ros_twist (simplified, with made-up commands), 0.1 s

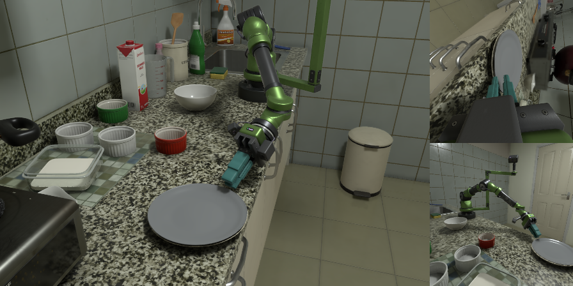R 577 407 47, 85 10 -52, 52 6 85, 12. Camera 1073 879 476, -62 -65 -45, -73 69 0

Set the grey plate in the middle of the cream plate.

twist: {linear: {x: -0.032, y: -0.012, z: -0.012}, angular: {x: 0.00, y: 0.00, z: 0.00}}
gripper: {position: 0.012}
